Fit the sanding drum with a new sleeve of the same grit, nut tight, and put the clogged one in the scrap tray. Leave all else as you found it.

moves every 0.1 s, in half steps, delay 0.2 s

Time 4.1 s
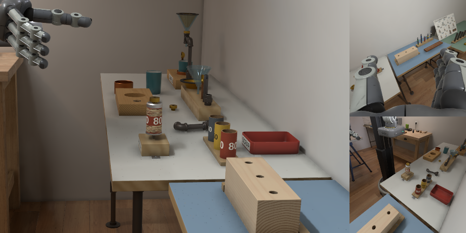C514 R441534569593525473466525409152t500408676i530590678m500590678r470590678e393434639

hold
Ri500503499r500503499
Ri500513494r500513494
Ri500520490r500520490
Ri500528483r500528483
Ri500522485r500522485
Ri500512491r500512491
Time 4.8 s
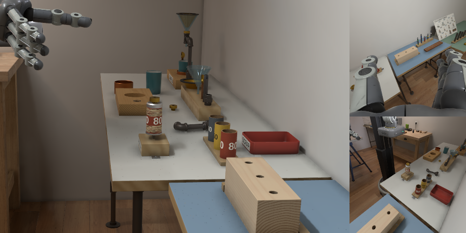C514 R441534569593525473466525409152t500408676i530605671m500590678r470605671e393434639

Ri500506494r500506494
hold
Rt500501500m500499500
R508502506501500501500t500509500m500491500
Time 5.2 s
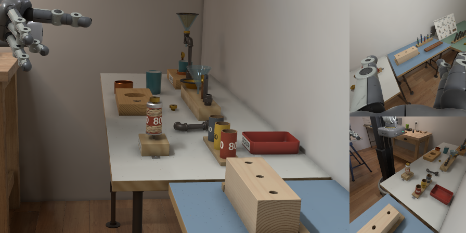C514 R441534569593525473466525409152t500407676i530621660m500590678r470621660e393434639

R525508515501502504500t500512500m500488500
R541514527501506507500t500511500m500489500
R557518540502508511500t500509499m500490499
R569522551505510517500t500507499m500489499
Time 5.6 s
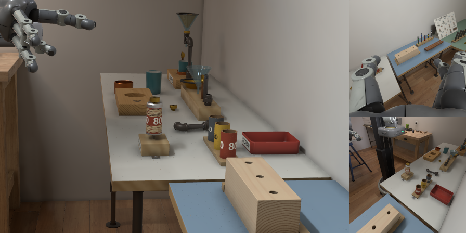C514 R444536571592528472465525410140t500417677i530619662m500580679r470619662e394433641

R573526561506512521500t500507500m500489500
R572526569506514524500t500506500m500488500
R569526572508516526500t500507500m500488500
R565526576510518529500t500508500m500488500
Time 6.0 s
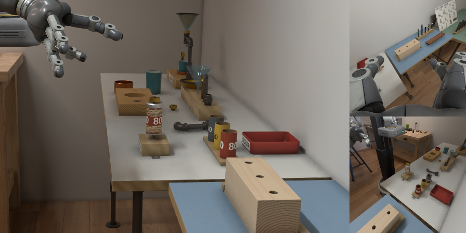C514 R459541583585541466454523414119t500425676i530619662m500567678r470619662e402428653

R559526579512518530500t500508500m500488500
R554526581512518527500t500509499m500488500
R545526581512516527500t500509500m500488500
R536522571512514524500t500510500m500488500
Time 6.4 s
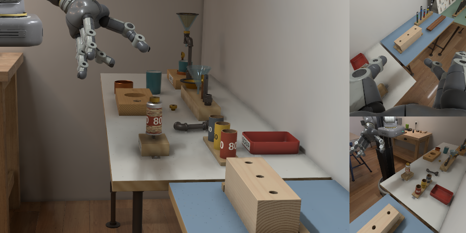C514 R473548600569560459439518423096t500433676i530619662m500552678r470619662e405422671

R524512549508510517500t500510500m500489500
R513510534505508512500t500510500m500495500
R512508530505506509500t500509500m500496500
R512508530505506509500t500511500
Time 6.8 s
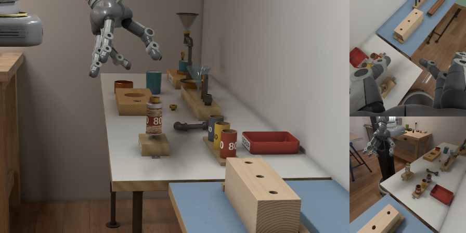C514 R479552614555572458430513430072t500444676i530619662m500539678r470619662e406419683

R513508532505506509500t500512500
R514510536507506510500t500503500m500498500
R513512543508506512500t500511498i500504497m500482495r500504497
R512512549507508513500t500505500i500506495m500501500r500506495
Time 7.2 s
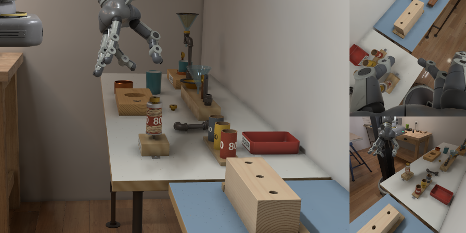C514 R482554621548577459425511434058t500456676i530619662m500537678r470619662e408420689

R512512549507510513500t500510499i500504497m500490498r500504497
R515516566509510516500t500501500i500503497m500509502r500503497
R515522584513512517500
R515522595513512517500
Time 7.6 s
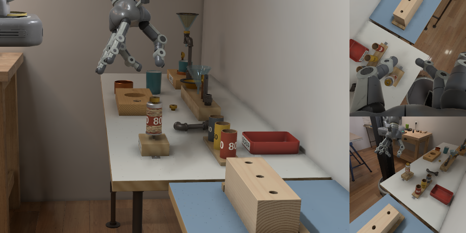C514 R484557632537584461420507440043t500463675i530623658m500529677r470623658e413421699

R511522597513512517500
R508520588511510515500
R509518574510508510500
R506514557508504509500
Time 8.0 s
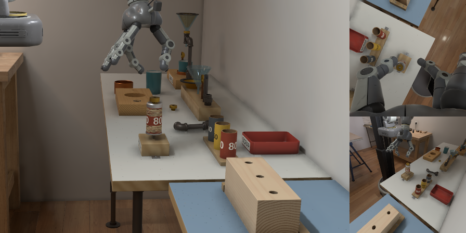C514 R487562653522592466414502449051t500462675i530625657m500536678r470625657e415422704

R504508537505502506500
R501506518504502502500
hold
hold
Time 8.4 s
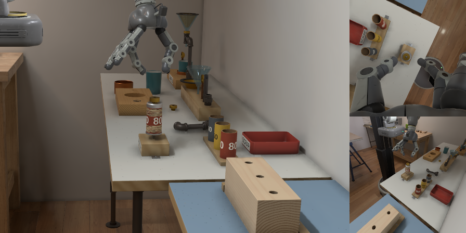C514 R487565664516594470412499452051t500461675i530625657m500536678r470625657e417423704

hold
hold
hold
hold
hold
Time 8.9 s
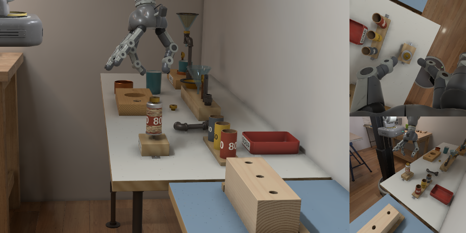C514 R487565664516594470412500452051t500461675i530625657m500536678r470625657e417423704

R501500499
R501500499500498500500
R503500497e500500492
R503500497497498500500e502500493
R504500496496496498500e501500499
R506500495496496498500e501500499
R506500495496496498500e503502497
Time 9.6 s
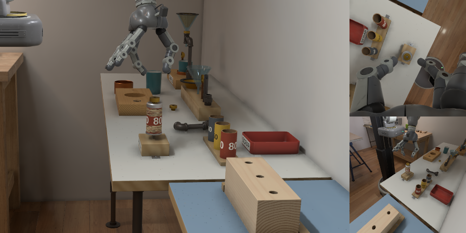C514 R488565664517594470413500451051t500461675i530625657m500536678r470625657e417423703

R507502493496494498500
R509502495496492498500
R510502496494492497500e503502497
R512502495496492496500e505502493
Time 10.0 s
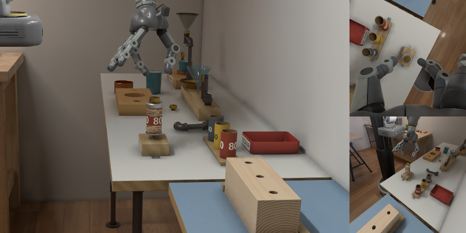C514 R489565662519593468415499447051t500461675i530625657m500536678r470625657e418424702

R513502493496490496500e504502496
R513504496494490497500e504502496
R513504499496490498500e504504496
R516504499497488497500e506502497
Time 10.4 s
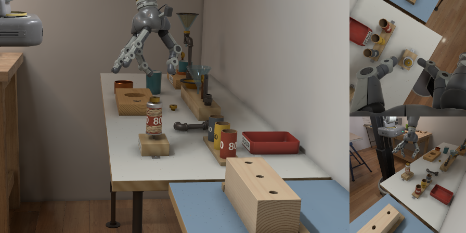C514 R492566661524591466419499442051t500461675i530625657m500536678r470625657e419424701

R517504501496486496500e507502496
R514506503496486496500e506502495
R515506508499486496500e504504496
R517508509500484497500e506504495
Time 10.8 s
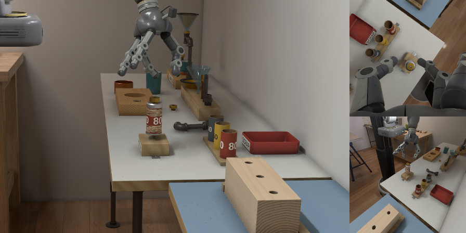C514 R496567661529589465425499434051t500461675i530625657m500536678r470625657e420425700

R517508512500484497500e507504493
R514510515500484497500e506504495
R512512519501482499500e506504495
R512512522501480499500e507504493
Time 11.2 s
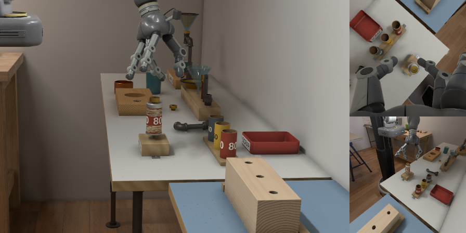C514 R500569663535588468433500426051t500461675i530625657m500536678r470625657e422426699

R512510524503480497500e506502495
R510508529504480499500e504502496
R509506533506478500500e502500496
R510504537506478500500
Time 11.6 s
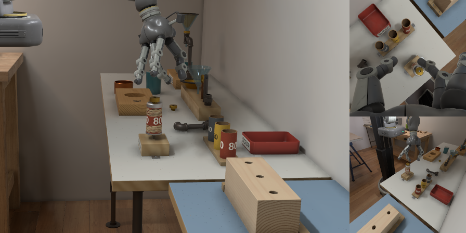C514 R502571668540588475445502417051t500461675i530625657m500536678r470625657e423427698

R511500539506480500500
R510498540507482499500
R506496538508484500500
R502496534513488502500e496498504
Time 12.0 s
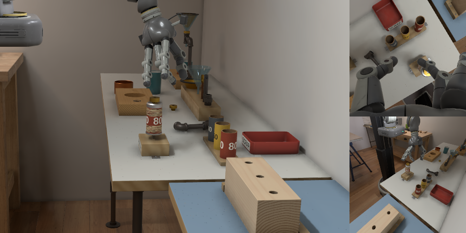C514 R505572677543589485459505409051t500461675i530625657m500536678r470625657e424427697

R502498531514492503500e497498503
R498498527514498506500e499500499
R495498518515506508500e499498496
R493498510517512509500e500500494
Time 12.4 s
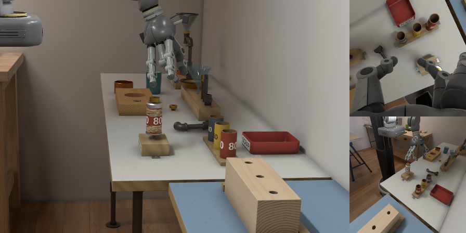C514 R505572685543590497467512406051t500461675i530625657m500536678r470625657e423426697

R493498501515518510500e500500494
R492496494514522512500e500500494
R489498491514524512500e499500496
R489498488511526512500e502502496
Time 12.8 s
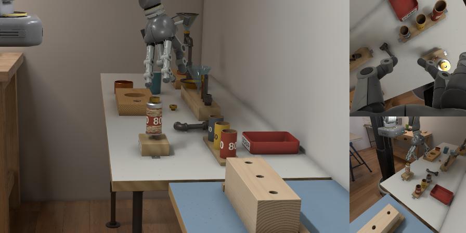C514 R504572688537593504458520411051t500461675i530625657m500536678r470625657e423426696

R489498485508526512500e502500496
R487498483508526512500e502500496
R487498480507526513500e500502497
R487496477504524513500e500502497
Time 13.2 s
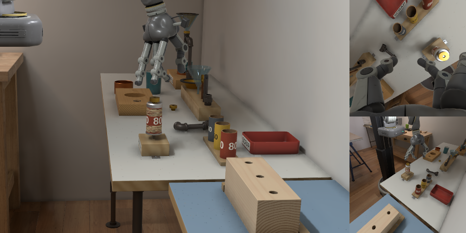C514 R501571685529596505440522423051t500461675i530625657m500536678r470625657e423426695

R485496475502524511500e500500497
R485496475500524511500e503500497
R485498475500524511500e503500497
R485498475498524510500e501502499
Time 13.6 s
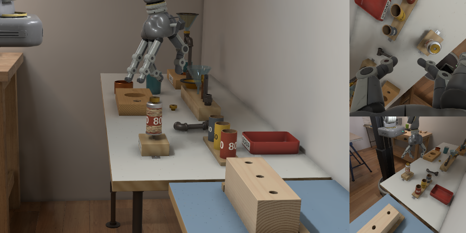C514 R498570680521598504424519438051t500461675i530625657m500536678r470625657e423426694

R485496475497522508500e499500499
R485494475497522508500e500500497
R488494476497520508500e501502499
R490496477495518507500e503502500
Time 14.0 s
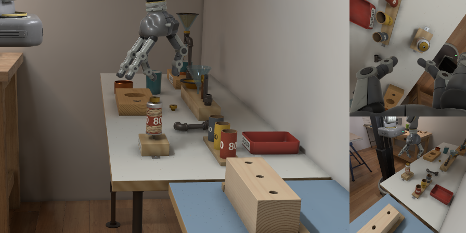C514 R494570674514599500413512453051t500461675i530625657m500536678r470625657e423426693

R490496477495518507500e501500499
R488496478495516507500e501500499
R489496480496514504500e501502499
R492496483496512504500
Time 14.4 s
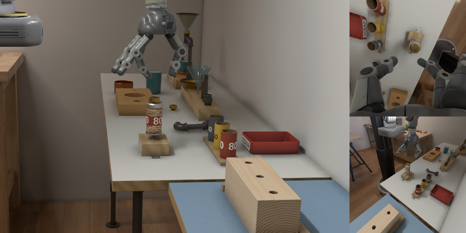C514 R492569669508600495406506466051t500461675i530625657m500536678r470625657e423426693

R495496486496510504500e501500499
R496496490497508503500e500500497
R496496490497508503500
R496498493499506501500
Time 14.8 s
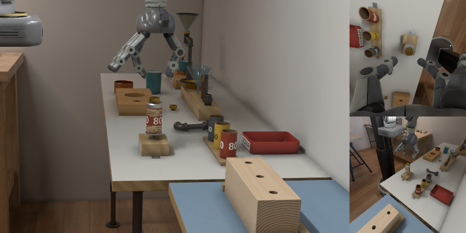C514 R490568665504600491403502476051t500461675i530625657m500536678r470625657e423427693

R499500496499504501500
hold
R499500499
hold
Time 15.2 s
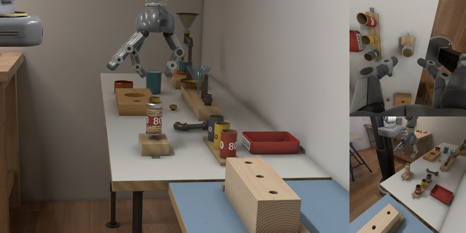C514 R489567663502599490402500480051t500461675i530625657m500536678r470625657e424427693

hold
hold
R501510501503508500500
R500520500506520500500
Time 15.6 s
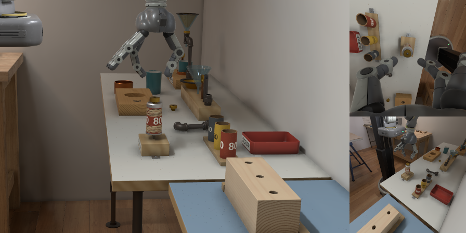C514 R489567663502599490402500481051t500461675i530625657m500536678r470625657e424427693

R501528499506532500500
R501532499507540499500e525518485
R500536500510542499500
R500538497510542499500
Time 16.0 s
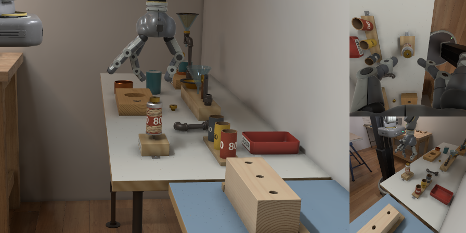C514 R489571663500600493400500495051t500461675i530625657m500536678r470625657e427429693

R499540499507530499500
R500540500504514499500
R500530500501506499500e521518505
R499522501e517512512
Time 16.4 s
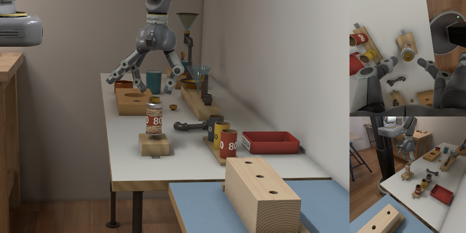C514 R489580663500600499403500524051t500461675i530625657m500536678r470625657e433434689

Re508506506
R499504499
R499500499
hold
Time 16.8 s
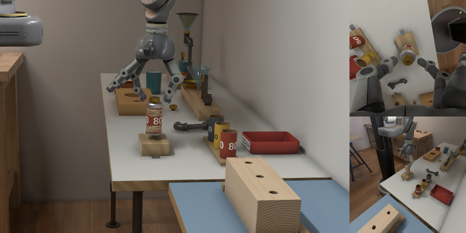C514 R489585663500600500404500527051t500461675i530625657m500536678r470625657e437436690

hold
hold
hold
Rt500503500m500496500
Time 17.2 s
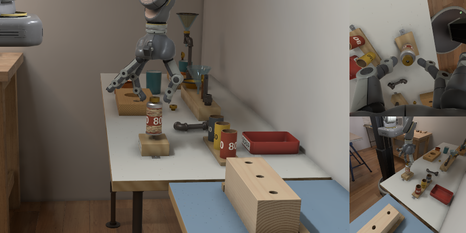C514 R489585663500600500404500527051t500461675i530625657m500536678r470625657e437436690

Rt500511500m500488500
hold
R501500499t500511500m500489500
Rt500504500m500495500
Rt500504500m500501500
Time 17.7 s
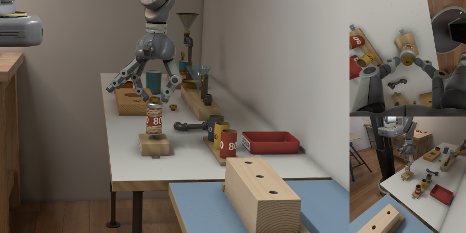C514 R489585663500600500404500527033t500470675i530625657m500526678r470625657e437436690

Rt500501501m500499500
Rt500506498i500497503m500488496r500497503
Rt500512496i500493506m500477492r500493506
Rt500518493m500470487
Ri500492506m500472488r500492506
Rt500518493i500492506m500472488r500492506
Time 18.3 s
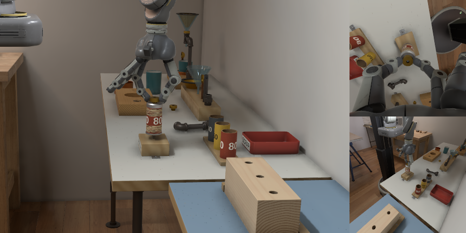C514 R489585663500600500404500527025t500475675i530622659m500523678r470622659e437437690

R500498500i500492506r500492506
Ri500492505r500492505
Ri500492505r500492505
Ri500492505r500492505
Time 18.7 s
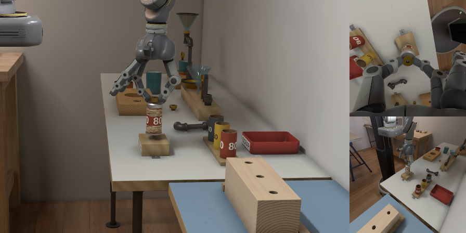C514 R489585663500600500404500527023t500476675i530613667m500522678r470613667e437437690

Ri500492505r500492505
Ri500492504r500492504
hold
hold
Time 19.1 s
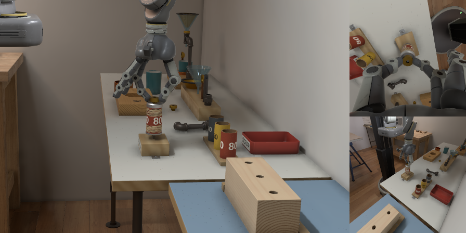C514 R489585663500600500404500527023t500476675i530603673m500522678r470603673e437437690

Ri500496501r500496501
hold
R500496500
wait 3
R500498500500494500500
R500498500500472500500
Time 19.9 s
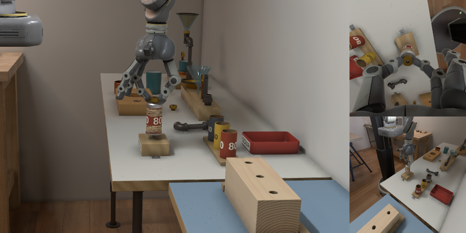C514 R489585663500600500404500527023t500476675i530594676m500522678r470594676e437436690

R500498500500446500500
R500498500500420500500
R500496500500404500500
R500496500501398499500e485496457
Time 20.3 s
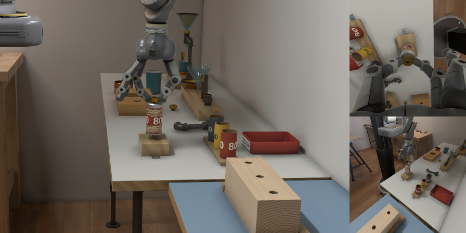C514 R489585663500600500400500505023t500476675i530594676m500522678r470594676e436436688

R500498500501396499500
R500498500500396500500
R500498500500396500500e486500461
R500498500500396500500
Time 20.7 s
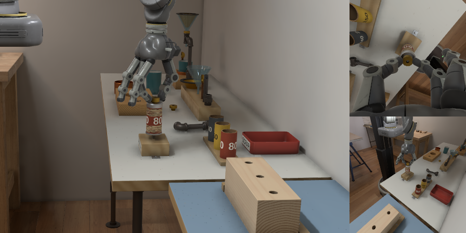C514 R489585663500600500425500433023t500476675i530594676m500522677r470594676e434436680

R500496500501396499500
R500498500501396499500
R500498500500396500500e487504460
R500498500500396500500
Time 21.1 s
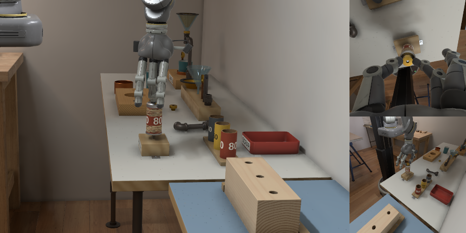C514 R489585663500600500497500400023t500476675i530594676m500522678r470594676e431436672

R500498500501396501500
R499496499500396500500
R500498500500396500500
R500498500500396500500e487512460
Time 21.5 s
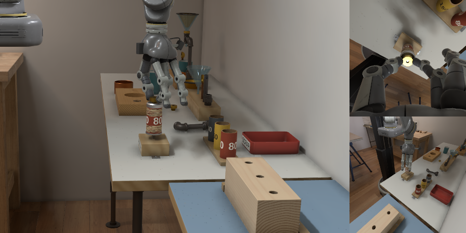C514 R489585663500600500571500429023t500475675i530594676m500522677r470594676e429437663

R500498500500398500500
R499498499500398500500
R500498500500396500500
R500498500500396500500
